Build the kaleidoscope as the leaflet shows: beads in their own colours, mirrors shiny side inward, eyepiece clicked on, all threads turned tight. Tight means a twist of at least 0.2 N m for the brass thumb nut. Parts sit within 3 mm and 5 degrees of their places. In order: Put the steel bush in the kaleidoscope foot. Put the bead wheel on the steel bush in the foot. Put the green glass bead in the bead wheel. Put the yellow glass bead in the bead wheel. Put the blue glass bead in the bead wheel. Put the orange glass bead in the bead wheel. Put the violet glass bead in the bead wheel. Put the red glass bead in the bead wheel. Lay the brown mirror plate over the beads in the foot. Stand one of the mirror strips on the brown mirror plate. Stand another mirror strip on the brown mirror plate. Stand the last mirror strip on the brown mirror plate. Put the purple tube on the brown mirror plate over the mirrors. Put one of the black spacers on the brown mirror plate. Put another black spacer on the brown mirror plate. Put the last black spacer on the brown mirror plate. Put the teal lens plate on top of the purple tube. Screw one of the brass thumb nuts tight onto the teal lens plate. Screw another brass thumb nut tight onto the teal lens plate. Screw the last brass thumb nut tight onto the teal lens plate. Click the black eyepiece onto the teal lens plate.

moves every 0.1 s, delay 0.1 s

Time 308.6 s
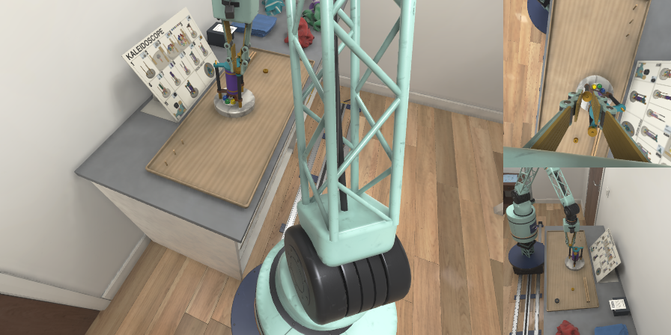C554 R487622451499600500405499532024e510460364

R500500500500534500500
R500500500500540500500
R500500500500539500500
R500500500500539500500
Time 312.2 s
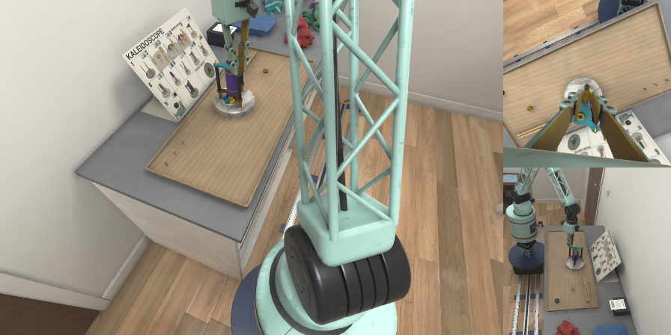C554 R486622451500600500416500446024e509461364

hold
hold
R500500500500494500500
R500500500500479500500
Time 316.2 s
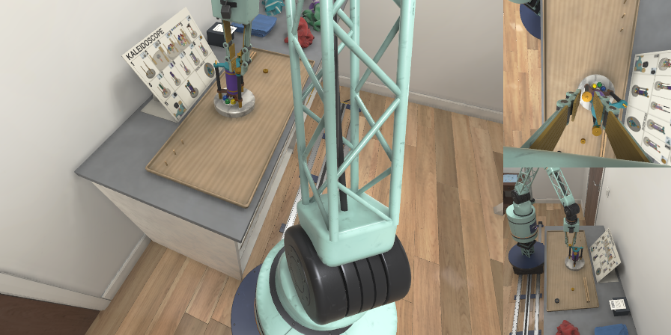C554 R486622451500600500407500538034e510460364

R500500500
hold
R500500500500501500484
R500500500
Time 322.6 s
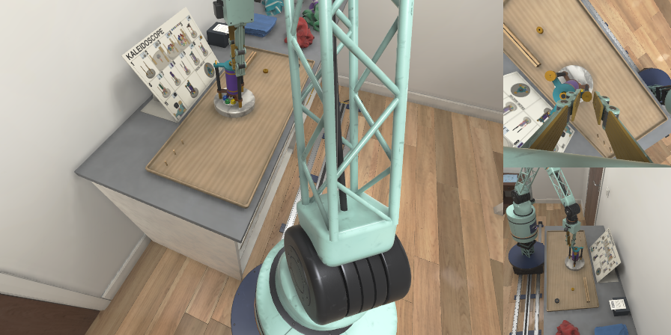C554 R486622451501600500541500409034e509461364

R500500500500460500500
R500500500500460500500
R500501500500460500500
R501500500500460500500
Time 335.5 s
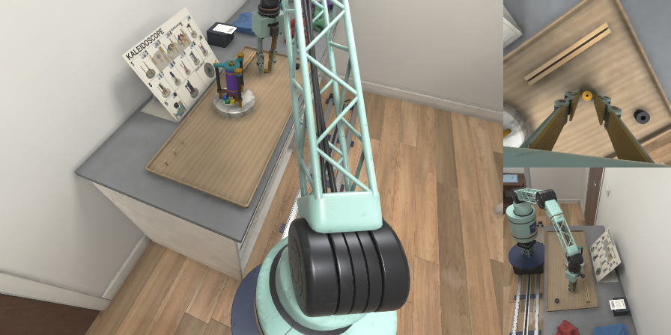C554 R516669524500600500588500547040e523524423

hold
R500500500501500500477
hold
R500500500500500500500
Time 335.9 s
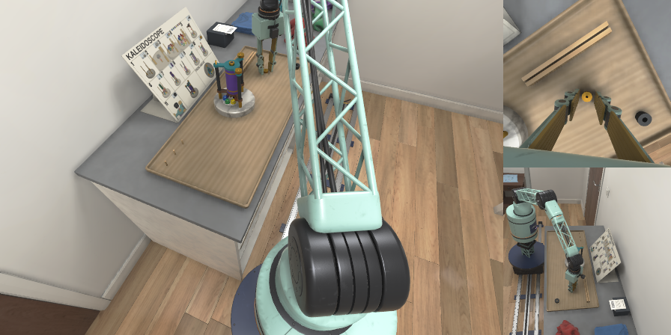C554 R516670524500600500588500547040e523524423

R500501500
hold
hold
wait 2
R500493500
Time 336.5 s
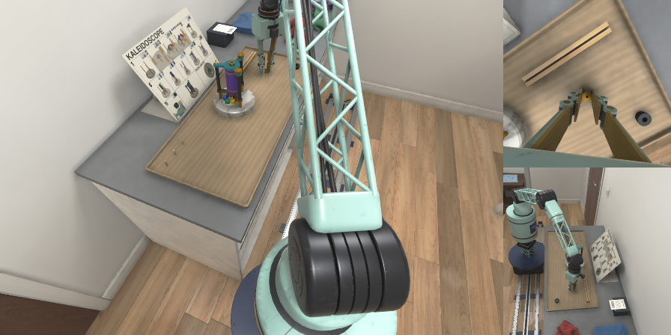C554 R516670524500600500588500547026e523524423

R500483500
R499466499500499500500
R498455497500496500500
R492449490499485500500
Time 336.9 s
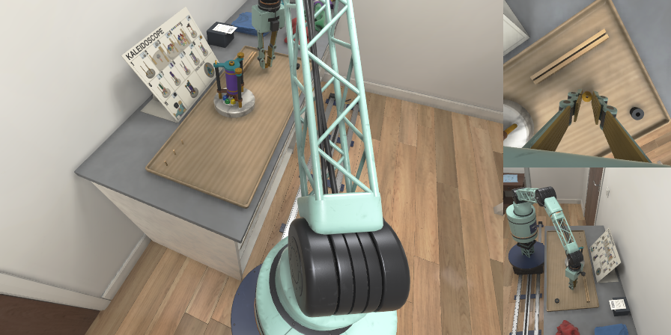C554 R516660524500600501588499548026e523520420

R486452484499473500500
R482458480499467499500
R481466479498465499500
R480472479498464500500
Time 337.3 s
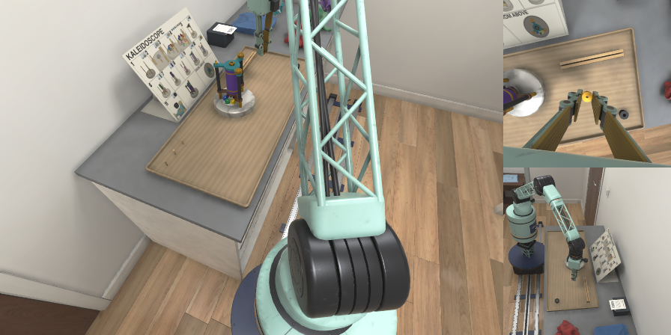C554 R510640517500600502562498579026e520504411

R481476478498464500500
R481477477498464500500
R480479478499464500500
R480480477498464500500
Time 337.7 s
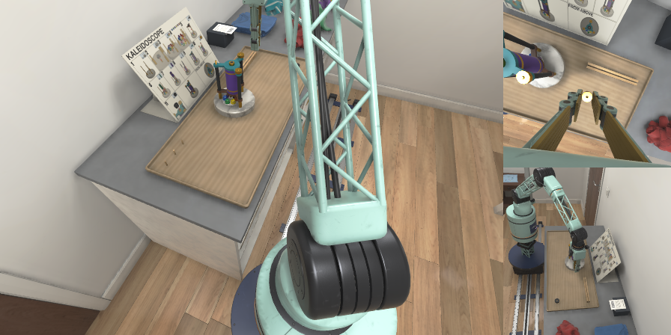C554 R501630507500600502512498599026e516493402

R480481476498465500500
R479483477499465500500
R479483477499464500500
R479484476499464500500
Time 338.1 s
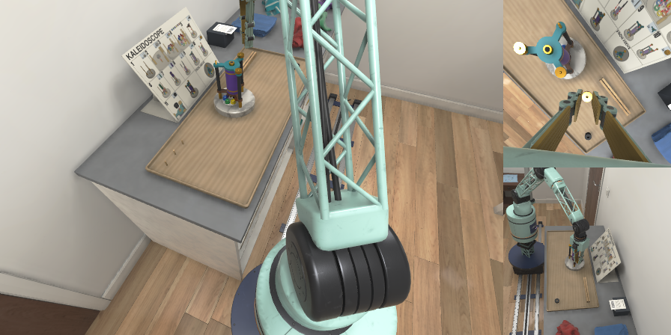C554 R493622497500600502459498591026e512484393

R479485475498465500500
R478485475498465500500
R477486475498465500500
R477487474499465500500
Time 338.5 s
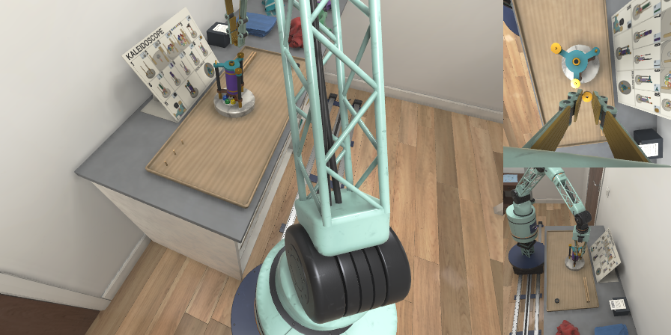C554 R483615486500600501417499556026e508476384

R476489472499465501500
R473490468499465501500
R471494467498468500500
R473503470498479500500
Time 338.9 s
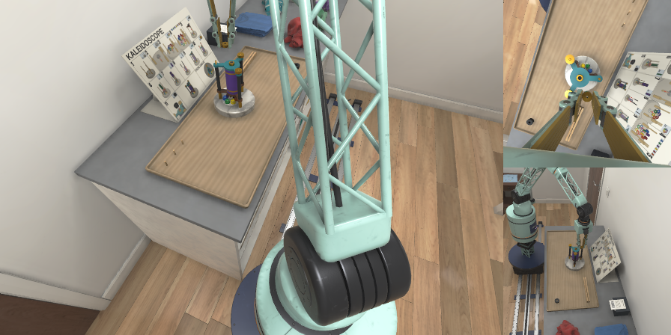C554 R472611473500600501400500506026e503469375

R479512477498490500500
R489516487
R496515496499499501500
R501510500
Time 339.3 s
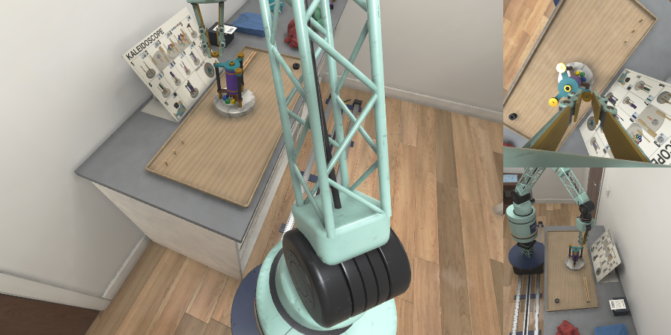C554 R465615465501600500400501491026e499467371

R501504500
hold
hold
hold
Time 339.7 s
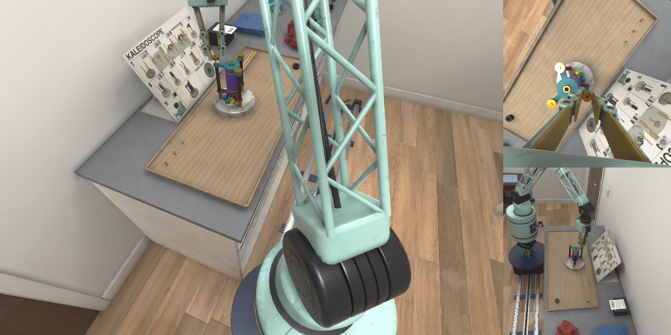C554 R465617465500600500400500491026e499468372

R499503500
R499505501
R499506501
R500506500
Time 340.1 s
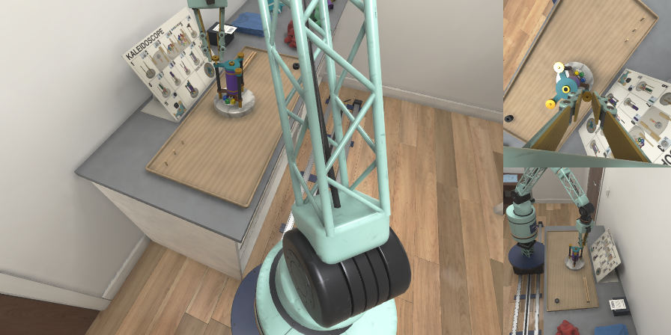C554 R465619465500600500400500491026e498469372

R500506500
R500506500
R500504500
R500503500
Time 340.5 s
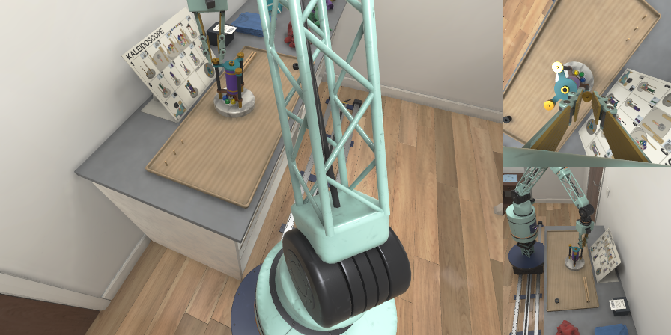C554 R465621465500600500400500491026e498470373

hold
hold
R500502499500518500500
R500502499500535500500
R500502499500541500500
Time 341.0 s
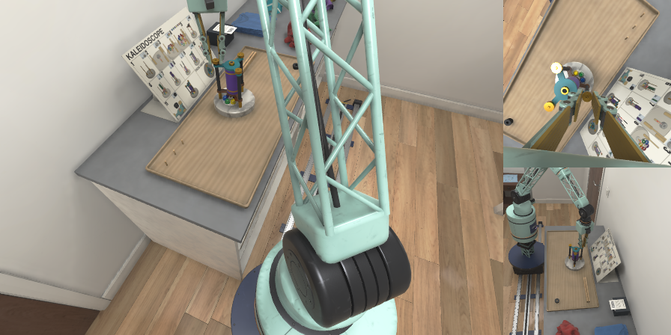C554 R465621465500600500400500502026e498470374

R500502500500541501500
R500502500500541501500
R500502500500541500500
R500502500500542500500
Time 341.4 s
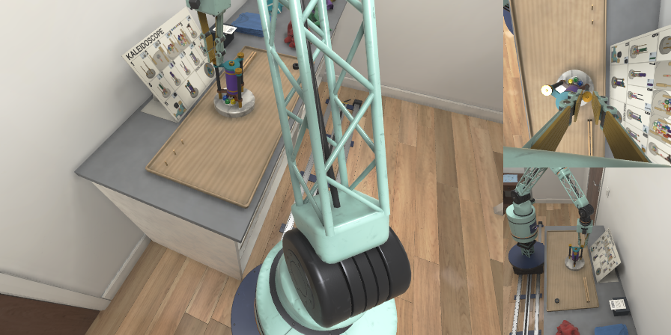C554 R465621465499600501419499559026e498469373

R500502500500542500500
R500501500499541501500
R500501500500541501500
R500502500500541501500
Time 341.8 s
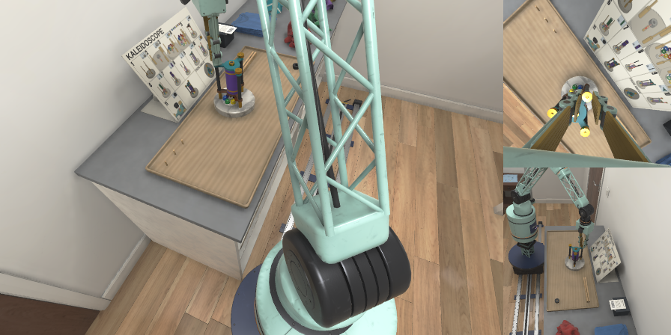C554 R465621465500600501469499595026e498469373

R500501500500541500500
R500501500499541500500
R500501500500541500500
R500501500500541500500
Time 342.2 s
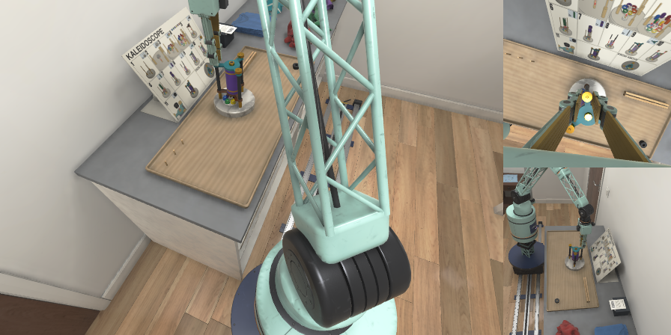C554 R465621465500600501531499595026e498469373

R500501500500541500500
R500501500500541500500
R500501500500540500500
R500501500500540501500
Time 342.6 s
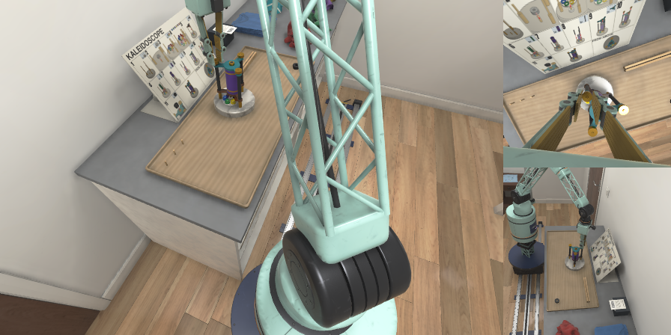C554 R465621465500600501581499559026e497469373

R500501500500540501500
R500501500500541500500
R500501500499541500500
R500501500500540501500
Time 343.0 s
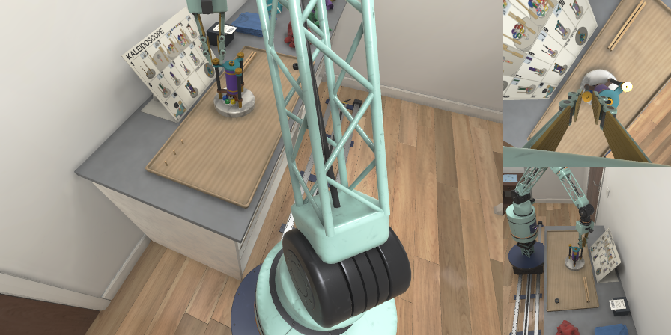C554 R465621465501600501600499501026e497469373

R501501500500541501500
R501501500500541500500
R500501500500540500500
R500501500500540500500
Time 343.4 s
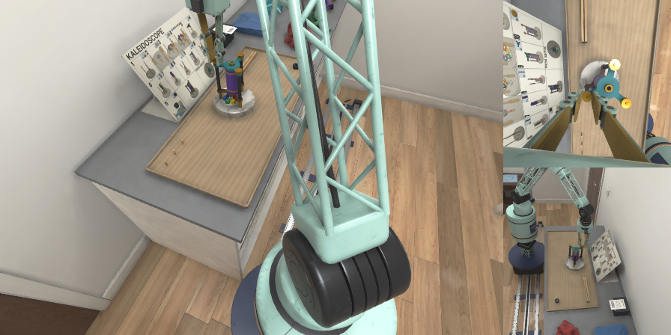C554 R465621465501600500582500442026e497470373

R500501500500541501500
R501501500500541501500
R501501500500541500500
R500501500500541500500
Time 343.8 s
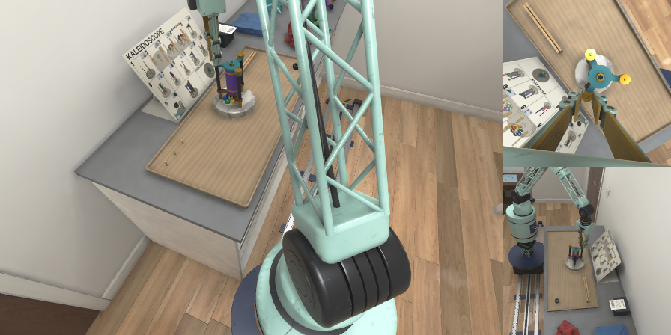C554 R464621465500600500533500406026e498470374

R500501500500540500500
R500501500500540500500
R500501500500541500500
R500501500500541501500
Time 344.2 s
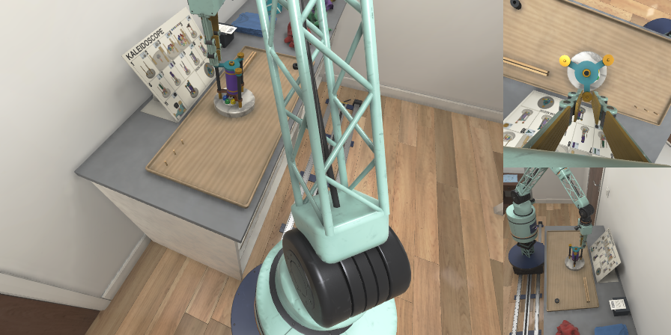C554 R465621465500600500472500404026e497470374

R500501500500541501500
R500501500500540500510
R500501500499529500507
R500501500500513500500
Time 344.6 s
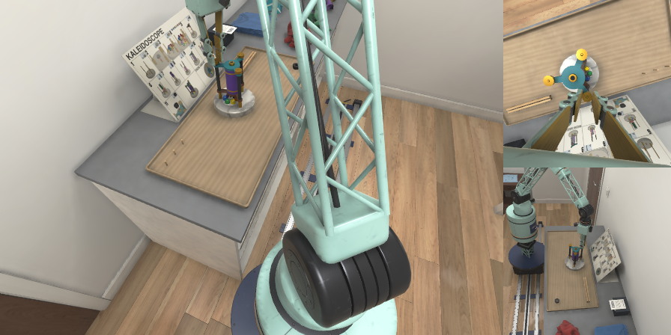C554 R465622465500600500421500438028e498470374

R500500500500492500500
R500499499500472500500
R500500500500461500500
R500500500500459500500
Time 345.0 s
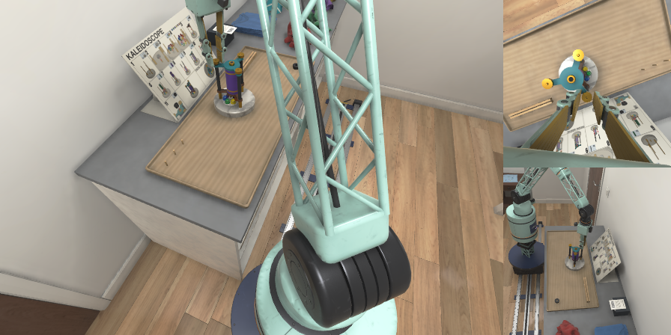C554 R465622465500600500426500433033e498470374

R500500500500459500500
R500500500500459500500
R500500500500459500500
R500500500500459500500
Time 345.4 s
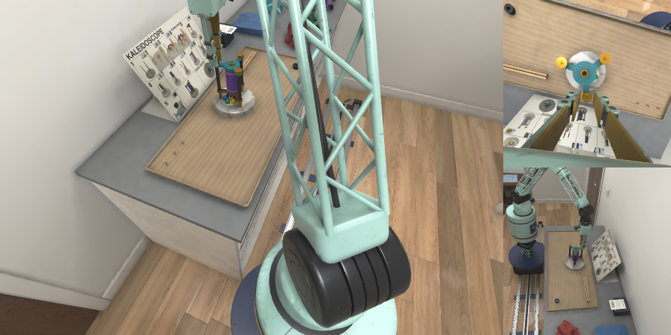C554 R465622465500600500480500402033e498470374

R500500500500459500500
R500500500500459500500
R500500500500460499500
R500500500500460499500
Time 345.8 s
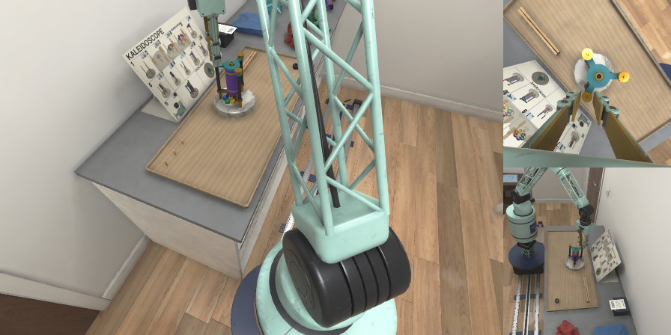C554 R465622465500600500541500409033e498470374

R500500500500459500500
R501500500500459500500
R501499500500459500500
R500500500500460500500
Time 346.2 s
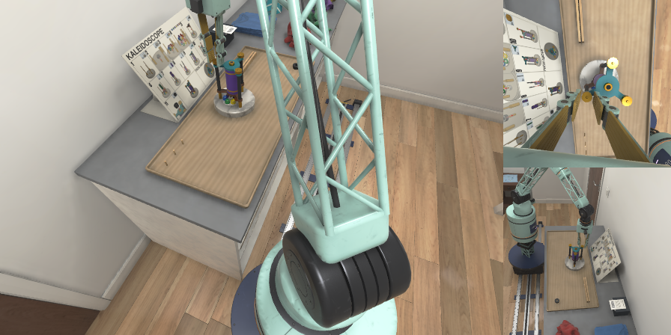C554 R465622465500600500587500450033e497470373

R500500501500460500500
R500500500500459500500
R500500500500459500500
R500500500500459500500
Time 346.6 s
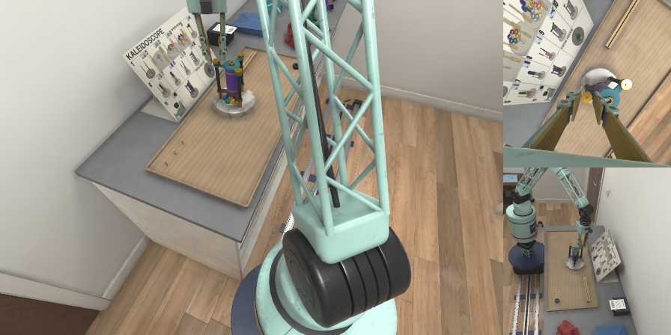C554 R465622465500600500599500510033e498470373

R500500500500460500500
R500500500500461500500
R500500500500461500500
R499500500500460500500
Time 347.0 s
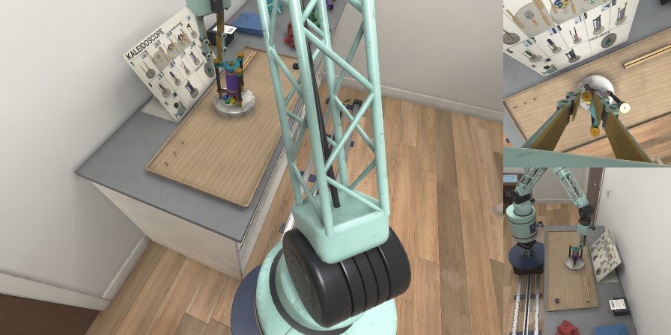C554 R465622465500600500575500566033e498470373

R500500500501460500500
R500500500501460500500
R500500500500461500500
R500500500500460499500
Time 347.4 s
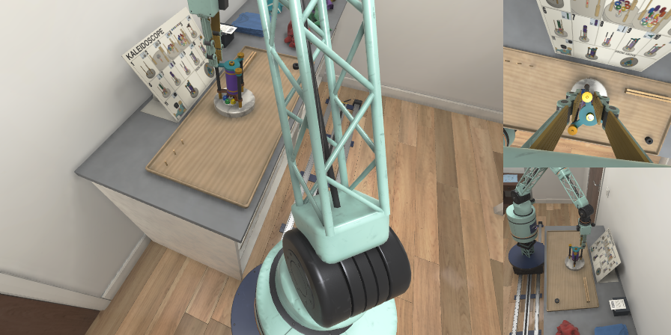C554 R465622465499600501524499597033e498469373

R500500500500460499500
R500500500500460500500
R500500500500461500500
R500500500500461500500
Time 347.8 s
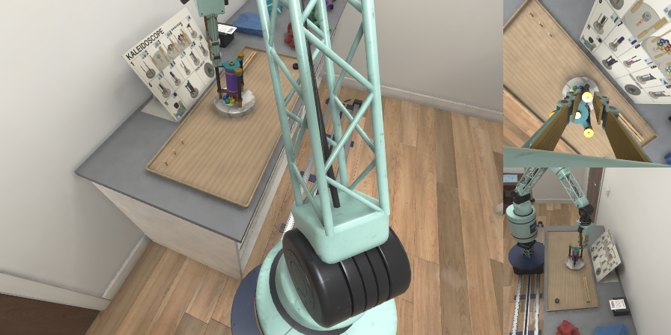C554 R465622465500600500463500593033e498470373

R499499500500460500500
R500500500500460500500
R500500500500459500500
R500500500500463500500
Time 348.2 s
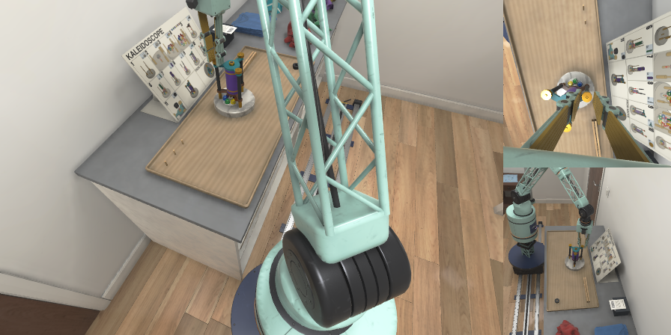C554 R464622465500600500417500556033e498470373

R500500500500478500500
hold
hold
R500500500500501500484
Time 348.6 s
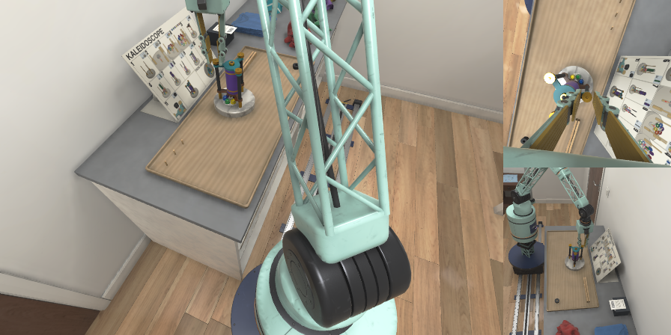C554 R465621465500600500403500523033e498470374

hold
hold
hold
hold
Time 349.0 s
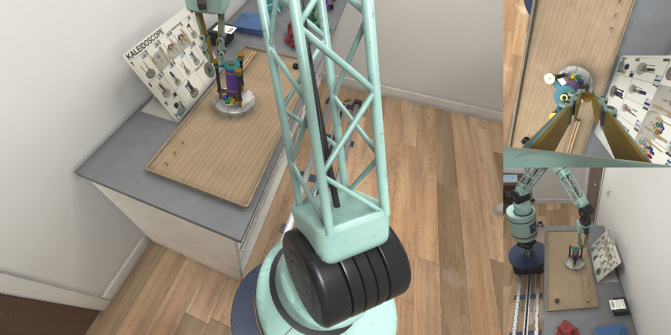C554 R465621465500600500403500524026e498470373

hold
R500500500500517500500
R500501500500535500500
R500501500500541500500
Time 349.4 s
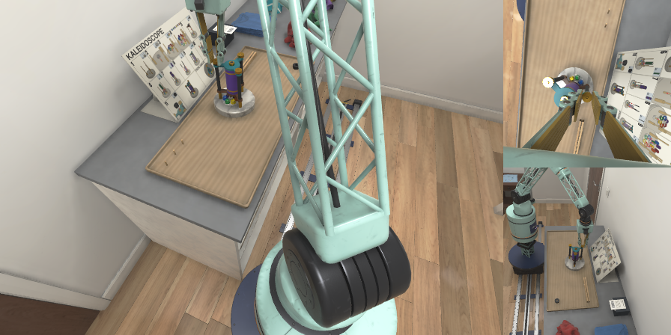C554 R465621465500600500409500541026e498470373

R500500500500540500500
R500500500500540500500
R500501500500539500500
R500501500500539500500
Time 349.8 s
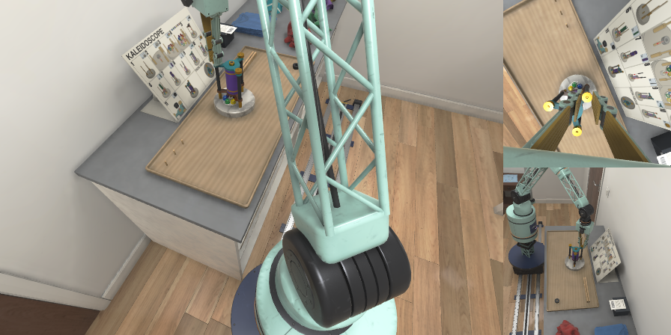C554 R464622465500600501449499586026e498470373

R501500500500540500500
R501500500500540501500
R501501500500541501500
R501501500500541500500
